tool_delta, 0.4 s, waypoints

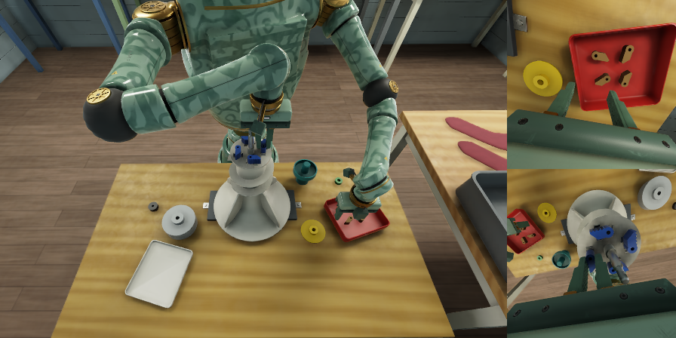R 23 460 416, -1 100 0, -100 -1 -2, 13. L 302 722 333, 1 100 1, 100 -1 -1, 56. Base. Camera 794, -1 81 59, 100 1 0

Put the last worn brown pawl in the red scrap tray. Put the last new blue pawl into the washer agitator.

R500500509500500500487 L470412512501500500502 B500500500
